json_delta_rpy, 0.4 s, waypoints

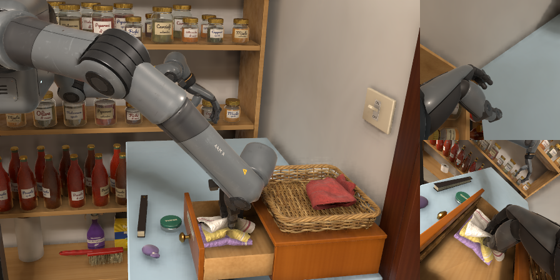R 561 -243 71, 1 1 -100, -7 100 1, 9, tips 17 34 124, 25 60 125, 6 59 125, -14 59 121. L 586 344 125, 0 -1 -100, -99 -12 1, 62, tips 17 -7 123, 27 -86 124, 6 -86 125, -16 -86 121. Base. Camera 342 -1144 630, 17 92 -36, 99 -16 4

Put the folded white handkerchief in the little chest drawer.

{"right": {"position": {"x": 0.9, "y": -4.1, "z": 0.3}, "rotation": {"roll": -7.1, "pitch": -0.2, "yaw": -0.1}, "grip": 0.23, "thumb": {"thumb_x": 0.0, "thumb_y": -6.7, "thumb_z": -0.1}, "index": {"index_x": 0.8, "index_y": 6.1, "index_z": 0.0}, "middle": {"middle_x": 0.0, "middle_y": 6.1, "middle_z": -0.1}, "ring": {"ring_x": -0.8, "ring_y": 6.5, "ring_z": 0.0}}, "left": {"position": {"x": 0.1, "y": -0.1, "z": 0.9}, "thumb": {"thumb_x": 0.2, "thumb_y": 0.0, "thumb_z": 0.0}, "index": {"index_x": -0.4, "index_y": -0.3, "index_z": 0.0}, "middle": {"middle_x": 0.0, "middle_y": -0.4, "middle_z": 0.0}, "ring": {"ring_x": 0.3, "ring_y": -0.4, "ring_z": 0.0}}}
